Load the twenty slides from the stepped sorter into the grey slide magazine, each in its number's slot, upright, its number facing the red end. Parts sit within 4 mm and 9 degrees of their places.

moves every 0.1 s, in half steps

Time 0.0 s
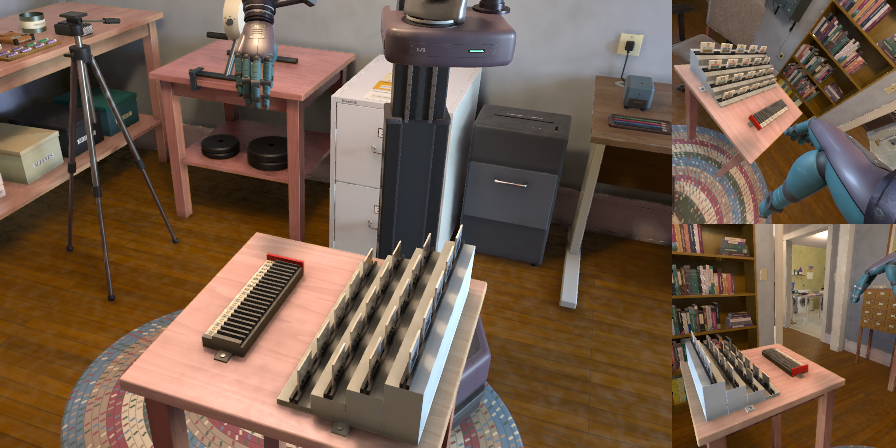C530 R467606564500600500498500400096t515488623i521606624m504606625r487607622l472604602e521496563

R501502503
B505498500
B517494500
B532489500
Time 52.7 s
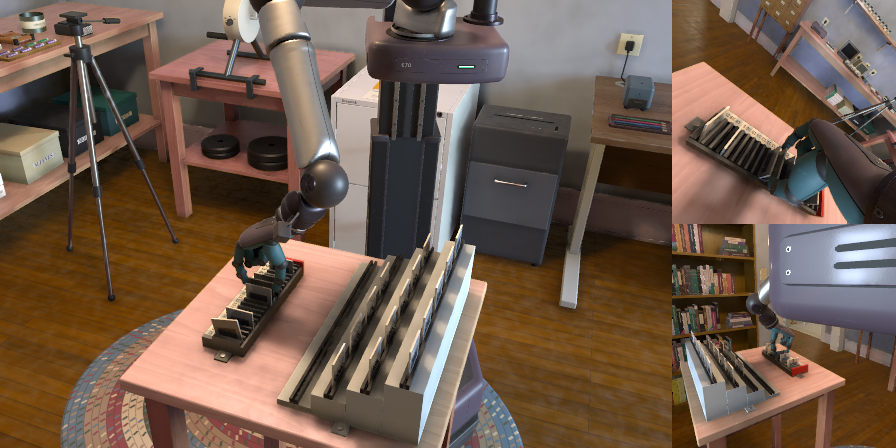C530 R470664481500600500406500534029t516517624i515576625m506545563r490543556l478542551e477551534

R501510503
hold
hold
Rt500510499i500491499
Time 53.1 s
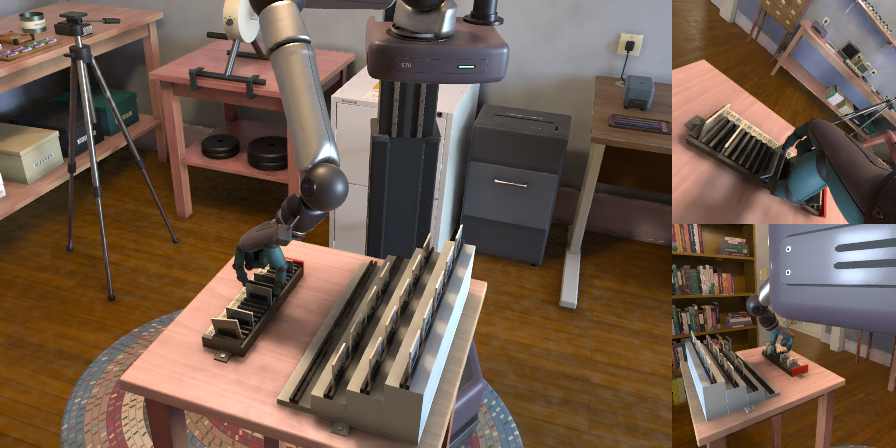C530 R470665481500600500406500534029t516517624i515576625m506545563r490543556l478542551e477552533

R502498501t500504500i500496500
R502488501t500499500i500501500
R504476502500498500500t500497500i500503500
R517456501500486500500t500497500
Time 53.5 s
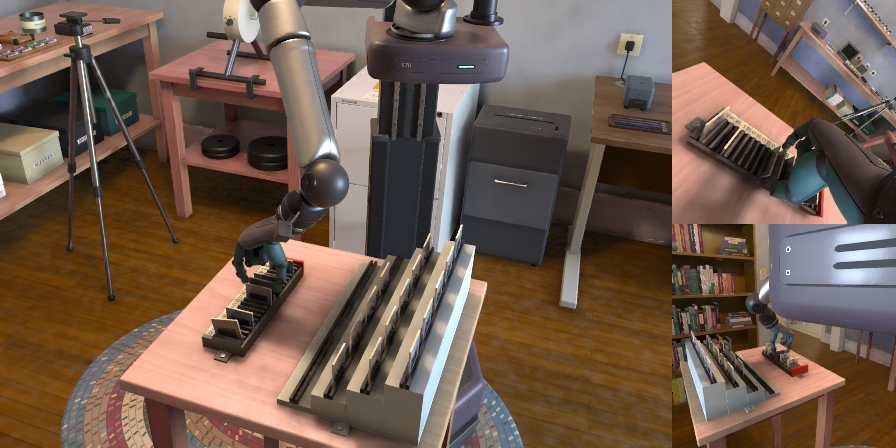C530 R471662481500600500406500534033t515514624i515578625m506545563r490543556l478542551e477551534

R536442502500472500500i500502500
R561432500500450500500m500499503r500499502l500499501
R582432500500434500500m500499507r500499504l500500503e505422515
R602444500500418500500m500498507l500499504e507428514
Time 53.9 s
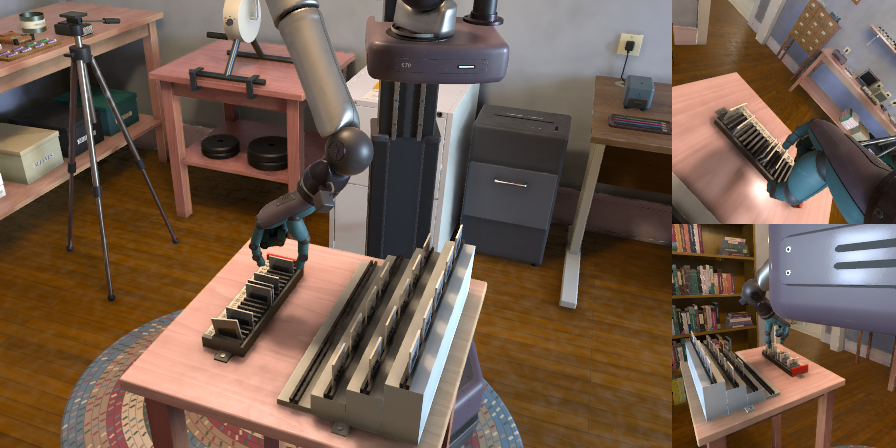C530 R481651480500600500400500504034t515513624i515580625m506544568r490542559l478541553e477539535

R613460500500408500500i500501500m500499507r500497504
R619480501500402500500r500498504l501497504
R619492501500402500500m500501503l501498503e514462497
R617498500500406500500r500500502l501499503e513476495
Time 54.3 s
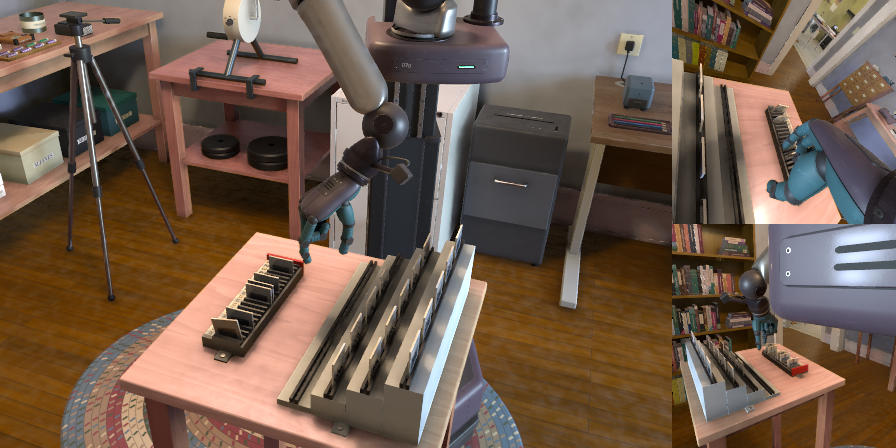C530 R501647480500600500414500448034t515513624i515580625m506543573r490539564l479539558e480531535

R610500501501410498500m500500501r500500502e510482496
R598502500501420498500l500500502e511486494
R584502501500430500500r500501501l500500501e509488495
R569502501498442499500r500501501e505492498
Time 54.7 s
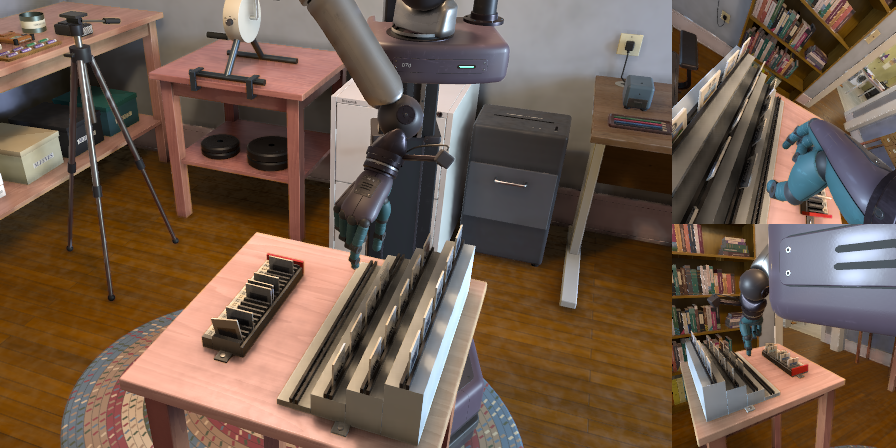C530 R518647480500600500448500415034t515513624i515580625m506543574r490540565l478539559e482529534

R556502502498454499500e505492498
R539504501501468498500e503496499
R523508501501480498500e500500500
R513510501
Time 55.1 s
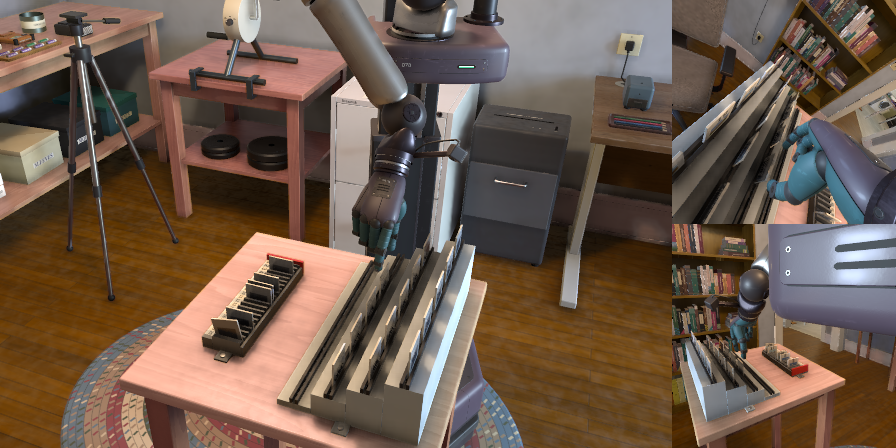C530 R525647480500600500465500406034t515513624i515580625m506543574r490540566l479539560e482528533

R504512502
hold
hold
hold
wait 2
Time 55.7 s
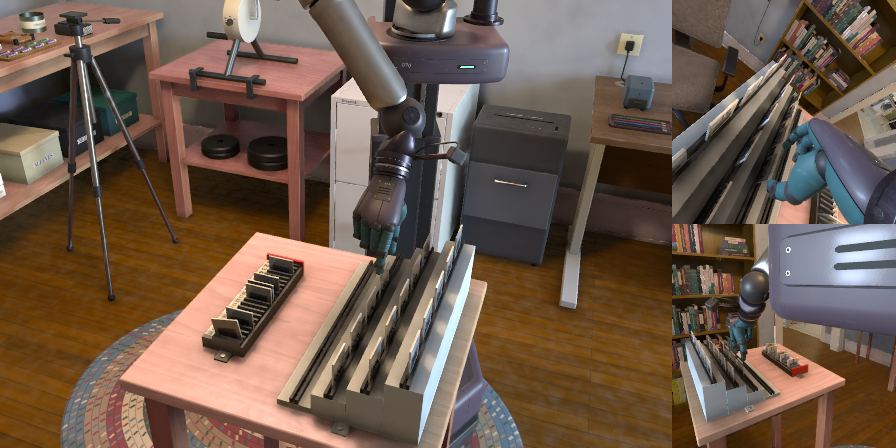C530 R525649480500600500465500406034t515513624i515580625m506543574r490540566l479539560e482530533

R501510503
R501520503
R499532502
R499538502
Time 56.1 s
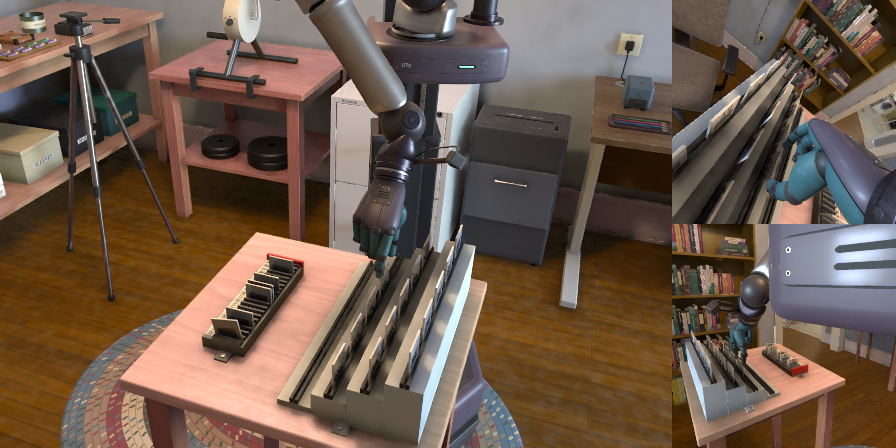C530 R525651480500600500465500406034t515513624i515580625m506543574r490540566l479539560e482532532

R501534503
R501524503t500505500i500495500
hold
Ri500495500
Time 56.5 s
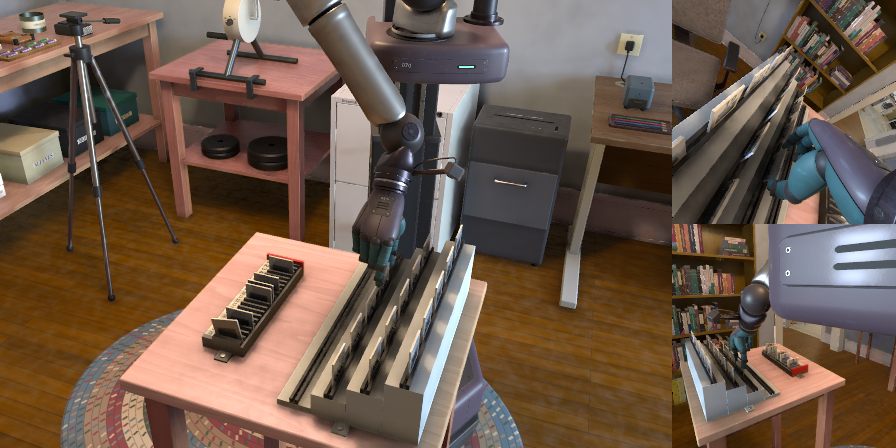C530 R525656480500600500465500406030t515515624i515578625m506543574r490540566l479539560e481536531

Rt500501500i501498500
R501500503t500505499i501494499m500500499r500500498l500500499
R499492502t500506499m500500497r500500497l501500497
R496484505500504500500t500507499i500493499
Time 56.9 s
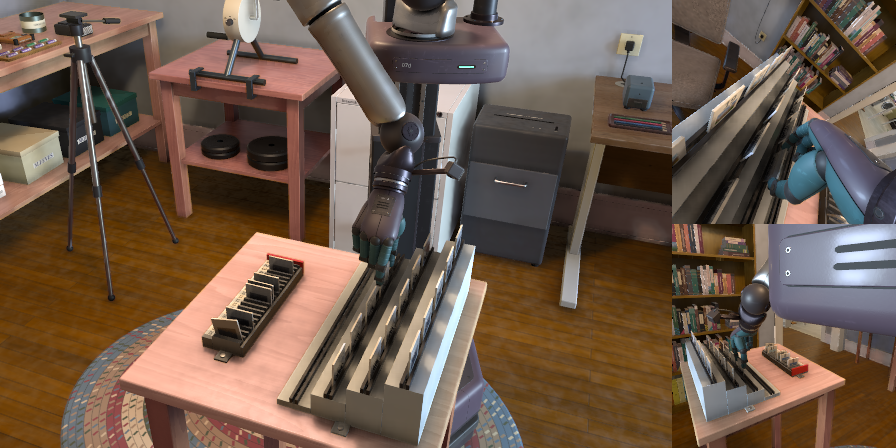C530 R525655480500600500465500406029t515516624i515576625m506543572r490540564l479539558e481536531

R481474514499520502500m500500497r500500497l501501497e494474515
R461470525499540502500m500500497r500500497
R438476539500564500500m500500497l500500498
R419486548500582500500m500500497r500501497l500500498e479494528
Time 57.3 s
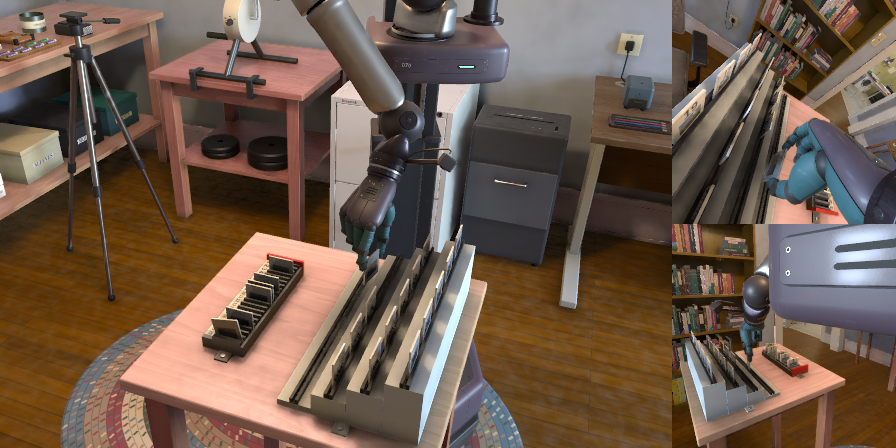C530 R517650484500600500442500418029t515516624i515576625m506543568r490540561l479539555e480533534

R403496559500596500500e473506532
R395500564500604500500m500501498l500501499e473512534
R392502565500608500500e472512536
R395502564502606501500r499501499l500501499e471514538
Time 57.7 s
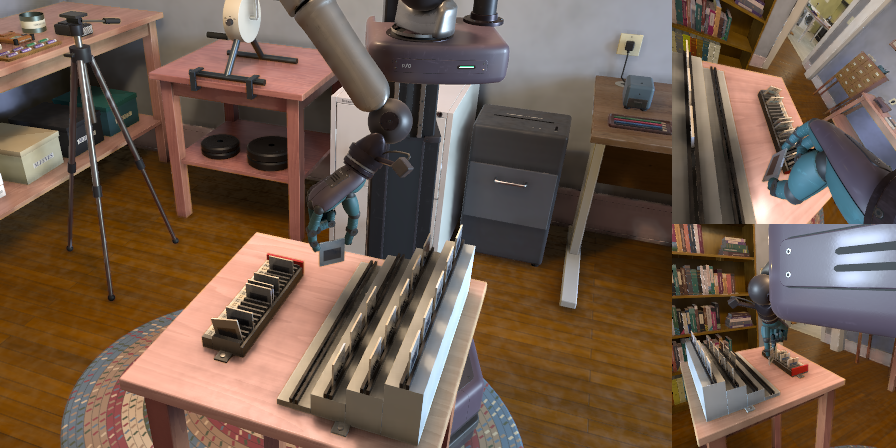C530 R499650495501600499406501467029t515516624i515576625m506544566r490541559l479540553e475535540

R403502559502600501500e474514537
R415502553502590501500e476512536
R427506545501574503500e477512534
R441510536502560501500
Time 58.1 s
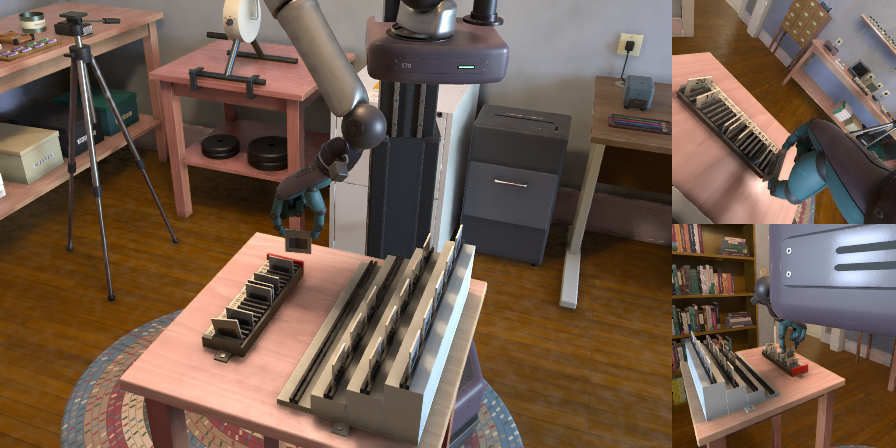C530 R484650503500600500402500518029t515516624i515576625m506544566r490542558l478541553e470537546

R459524526500542500500
R472536519500528500500
R486542512
R496536505501506503500
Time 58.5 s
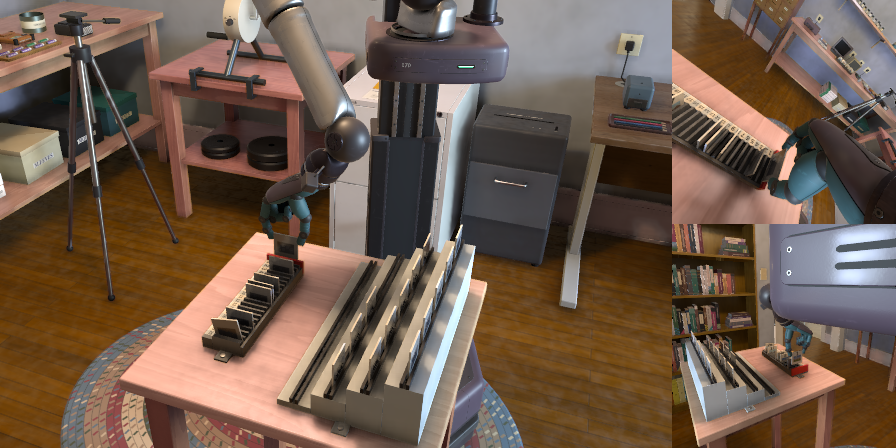C530 R479656506500600500406500534029t515516624i515576625m506544566r490542558l478541553e468542548

R501524503
R502512501500500500500
hold
hold
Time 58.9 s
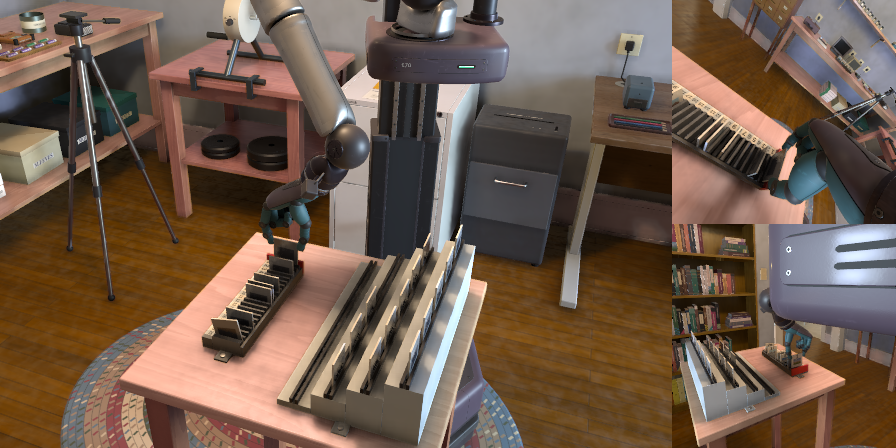C530 R480658506500600500406500534029t515516624i515576625m506544566r490542558l478541553e469544547

hold
R502502501t501510499i501491499m500500499r500501499
R502504501t501511499i502490499m500500498l500501499
R502508501t501512499i502489499m500501498r500501498
R501512503m500501498l500501499
R501514503
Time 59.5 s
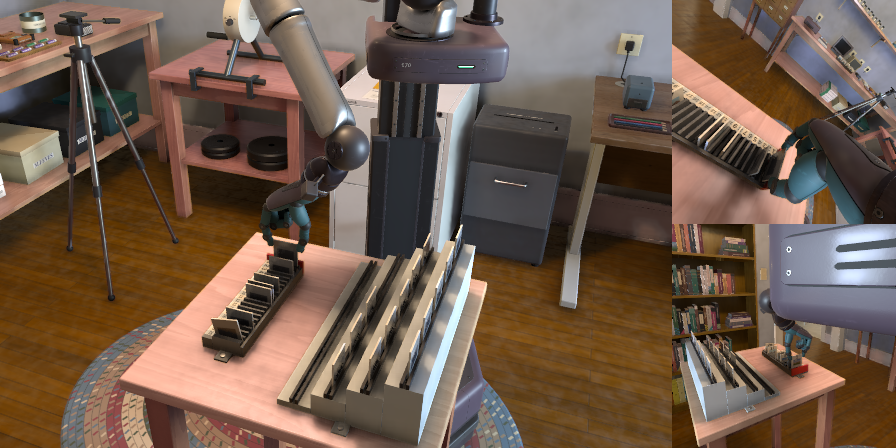C530 R480659506500600500406500534029t515517624i516576625m506545564r490543557l478542552e469545546

R501514503
R502514501
R502514501
R502516501
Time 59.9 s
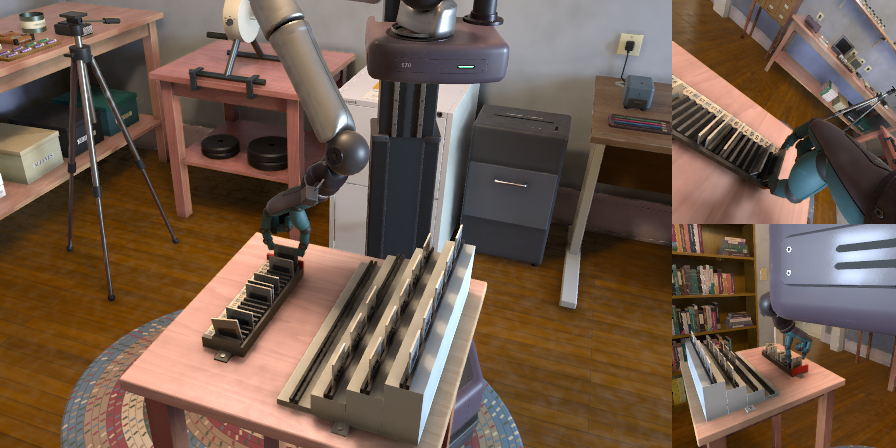C530 R480661506500600500406500534029t515517624i516576626m506545563r490543556l478542552e469547546

R501516503
R501516503
R501516503
R502512501
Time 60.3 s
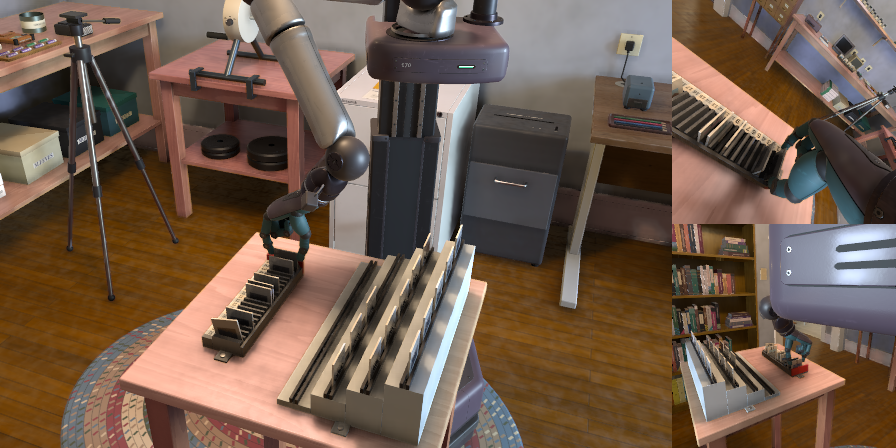C530 R480664506500600500406500534029t515517624i516576626m506545563r490543556l478542552e469549545

R502508501
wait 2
Rt501506499i500494499
R500498500t500501500i500499500
R502490501t500498500i500502500e497494507
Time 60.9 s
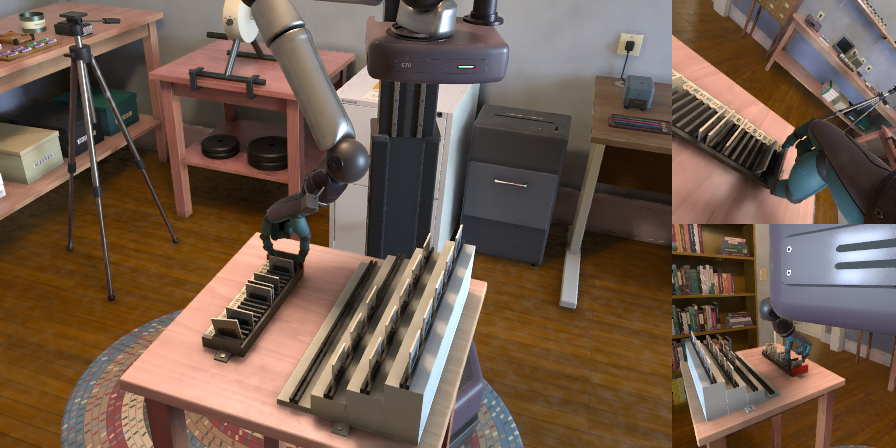C530 R480665506500600500406500534030t515516624i515577625m506545563r490543556l478542552e469549545

R503476499500498500500t500496500i500504500
R513458490500486500500
R526442474499472502500i500501500m500500501r500500501
R544432453499450502500m500499505r500499502l501498503
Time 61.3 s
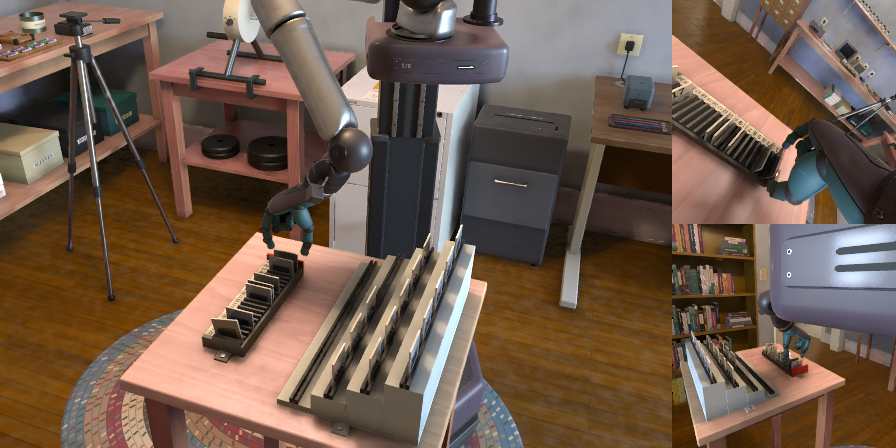C530 R481658504500600500404500528035t515513624i515580625m506545563r490543556l478542552e470544545

R560432436500434500500m500500506r500498506l500499503e523436482
R572444422500418500500m500500506r500499504l501498505e527444477
R581462413500408500500m500499505l500500503e530456471
R585480408500402500500m500499504r500500502e531468468
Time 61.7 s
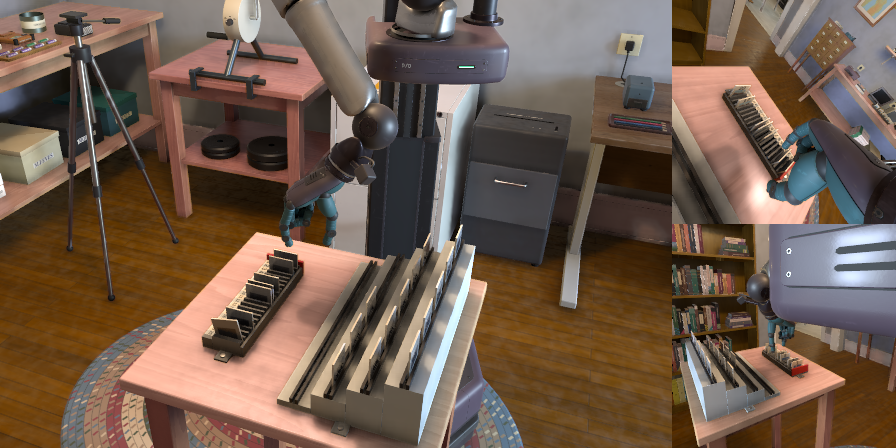C530 R493648491500600500401500483035t515513624i515580626m506545571r490541561l478540556e474535541

R586492406500402500500t500501500m500499503l500500502e529478469
R582498409498404499500m500500502r500500502e524482475
R578500414498410499500r500500502e520488478
R570500423498418499500r500500502
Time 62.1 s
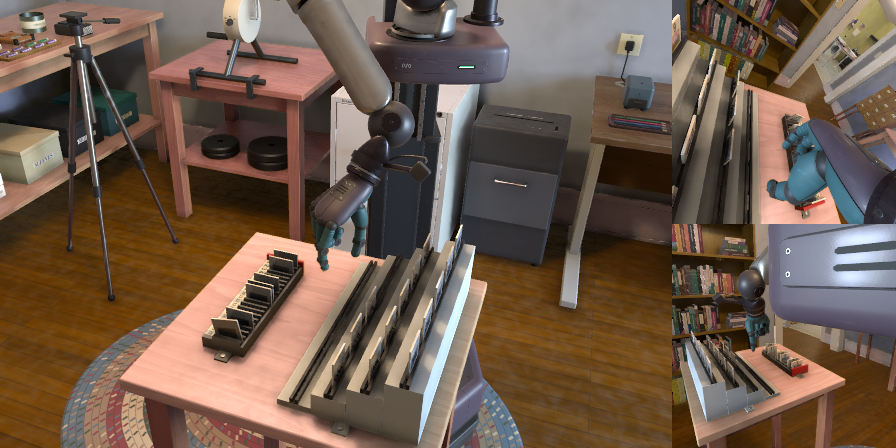C530 R507647475500600500427500432034t515513624i515580626m506544574r490541564l478540558e479532535

R561502433498430499500l501500501
R549502447498442499500r500500501
R538502457498454499500r500499501l501499501
R525504472500468500500e504498495
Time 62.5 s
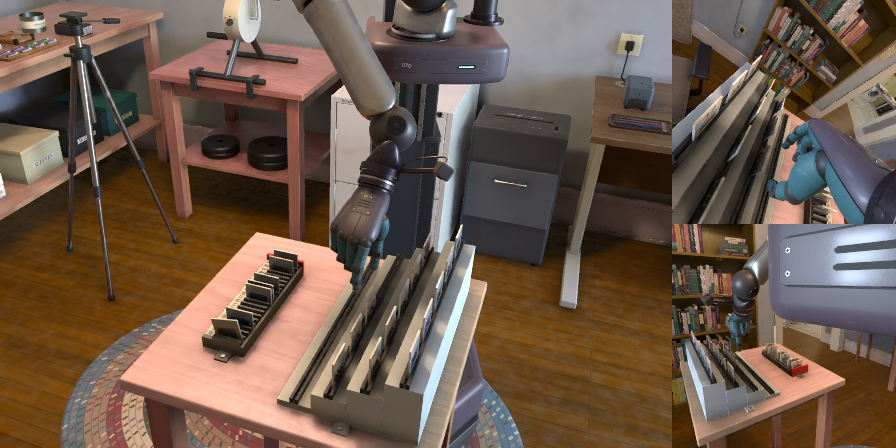C530 R516647464499600500457500410034t515513624i515580626m506544574r490541565l479540559e482531532

R516508483500480500500e502504496
R509510493
R503510497
R500508500
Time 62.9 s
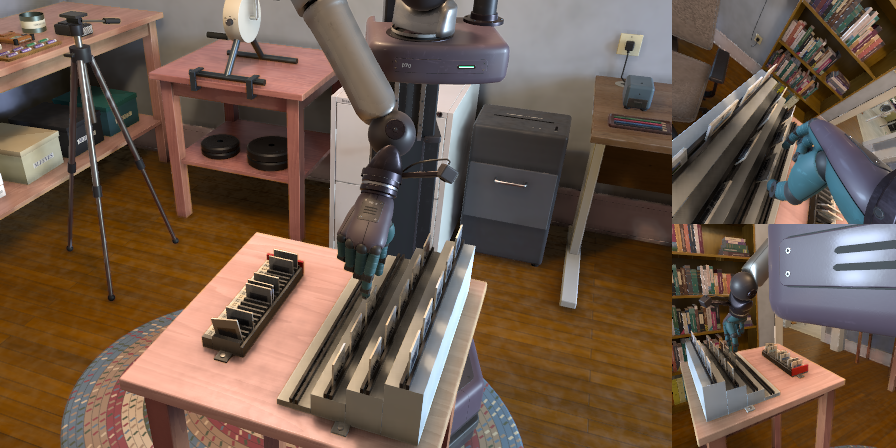C530 R518648462499600500465500406034t515513624i515580626m506544574r490540566l479539559e483533531

hold
hold
hold
R501510503
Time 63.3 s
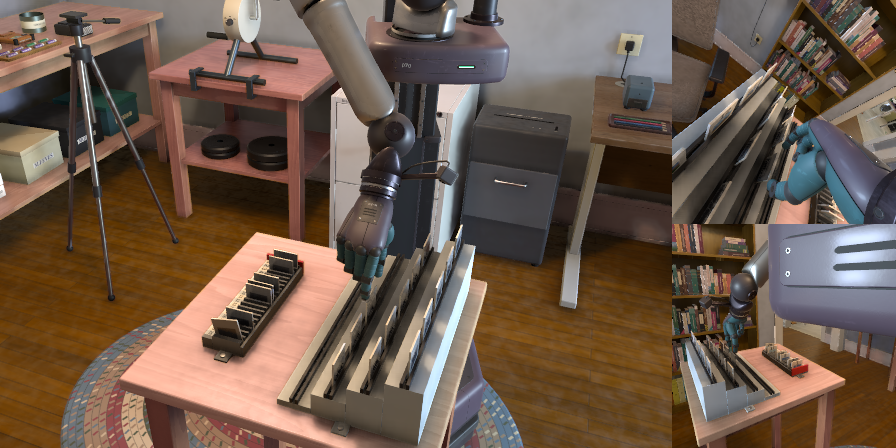C530 R518649462500600500465500406034t515513624i515580626m506544574r490540566l479539559e482533531

R501520503
R501532503
R501538503
R499534502
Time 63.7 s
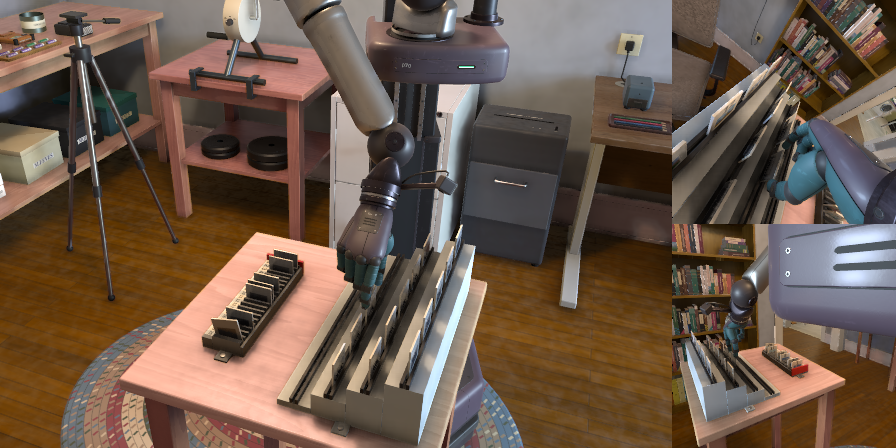C530 R518654462500600500465500406034t515513624i515580626m506544574r490540566l479539559e482537530

R499524502t500505500i500495500
hold
Rt500505500i500495500
Rt500502500i500497500
R501500503t500506499i500493499m500500498r500501498l500500498
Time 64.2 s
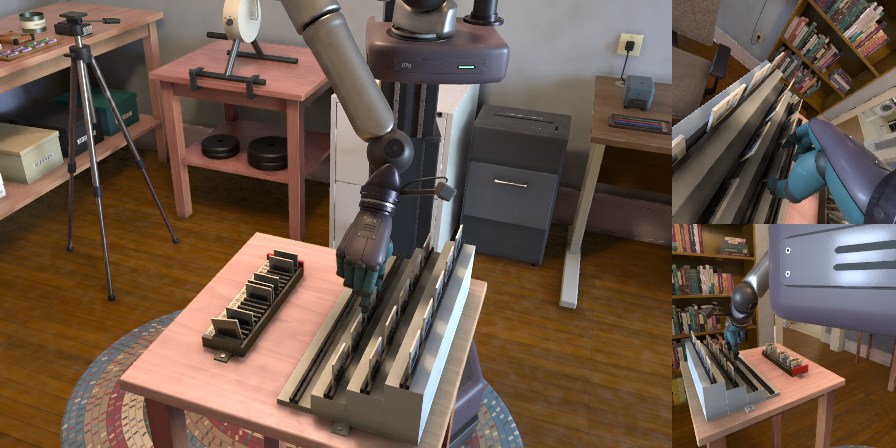C530 R518656462499600500465500406030t515516625i515577626m506544574r490540566l479539559e482539529

R501494503m500500497r500500497
R498486504498504499500t500507499i501492499m500500497r500500497l501500497
R487476514498514499500i501493499m500500497r500500497
R475470528500530500500m500500497r500500497l501500498e490476519
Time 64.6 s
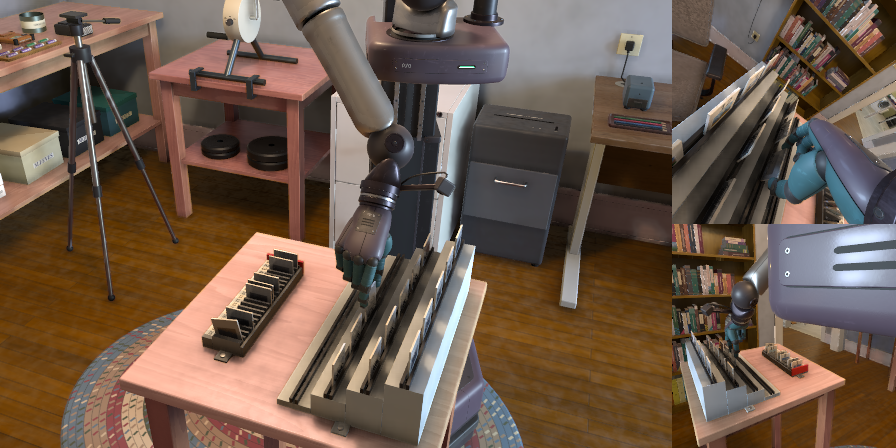C530 R517653463500600499461499408029t515516624i515576625m506544570r490540562l479539556e482538530

R455474548500550500500m500500497r500500497l500500498e482480527
R442484564500568500500e480490526
R428494578500582500500m500500497r500501498l500501498e477498527
R420500586500592500500e477504527
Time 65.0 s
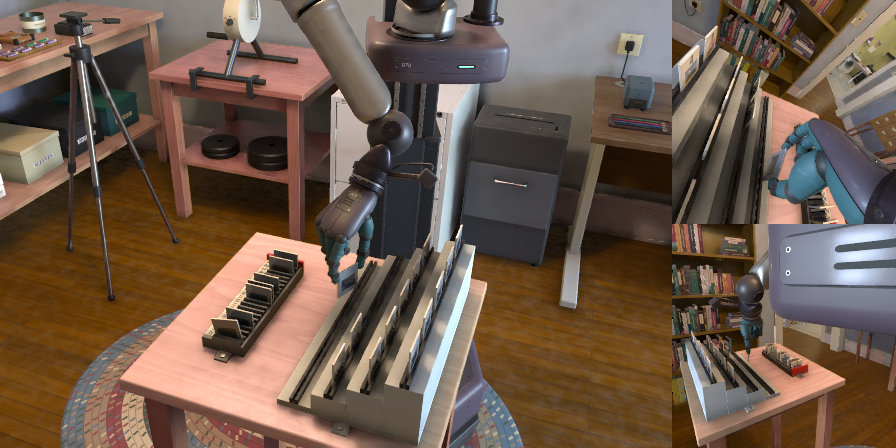C530 R507650474500600499428500431029t515516624i515576625m506544566r490541559l479540554e478536535

R415502592500598500500e477508529
R414502594502600501500e473510534
R418502591502596501500r500501499l500501499e471510538
R423502585502590501500
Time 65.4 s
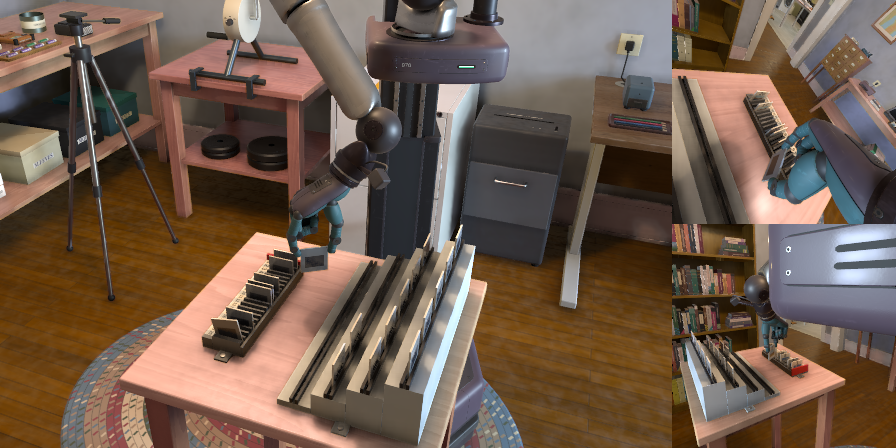C530 R492650489500600499402500482029t515516624i515576625m506544566r490541558l479541553e474538540

R430502577502580501500
R440502566500570500500
R451508553500558500500
R462516543500546500500e483518525
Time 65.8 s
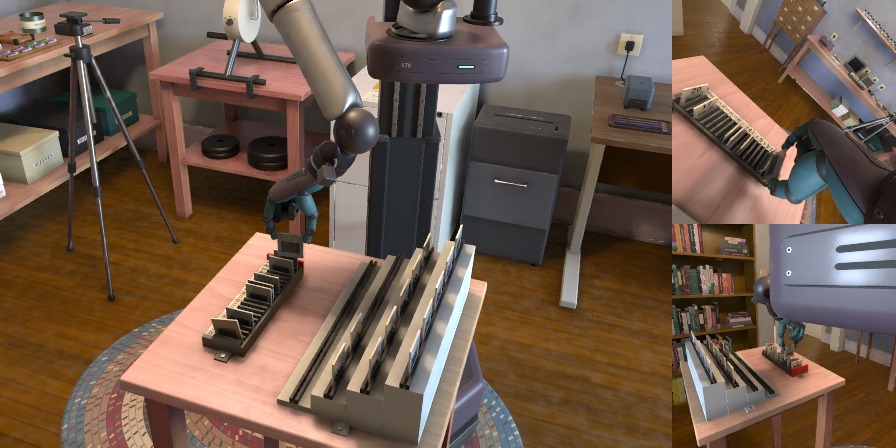C530 R482651500500600499403500523029t515516624i515576625m506544566r490542558l478541553e470539546

R474528530502532501500
R485538520502520501500
R492538509
R498532504
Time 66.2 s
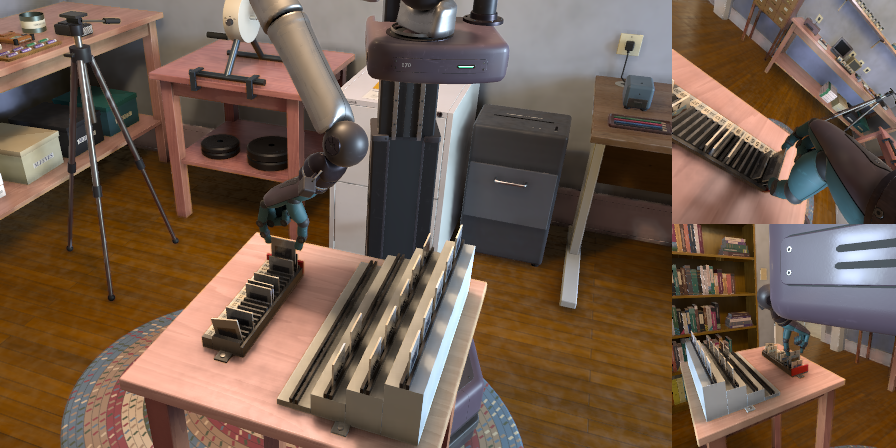C530 R479656503500600500406500535029t515516624i515576625m506544566r490542558l478541553e468545548

R499520502
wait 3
Rt501509499i501492499
R503502503t501512499i501489499m500501499r499501499
R503504503m500501498l500500499
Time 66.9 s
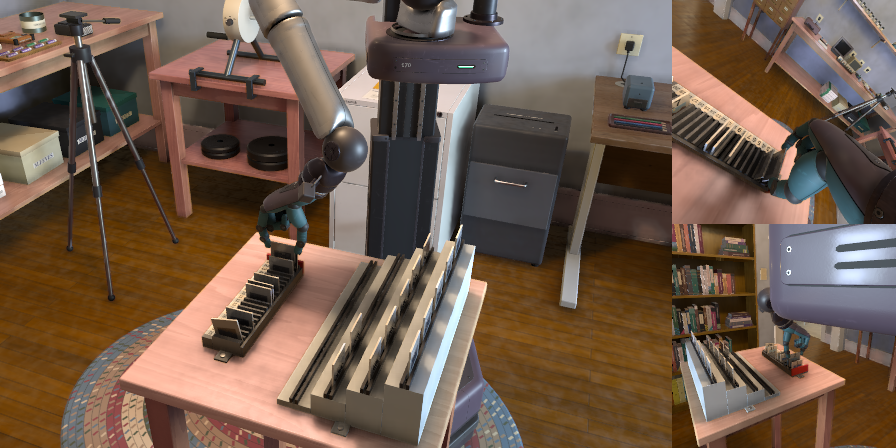C530 R479658503500600500406500534029t515517624i515576625m506544565r490542558l478541553e468546547

R503510503i501489498r500501498
R502512501m500500498l500501499
R502514501
R502514501
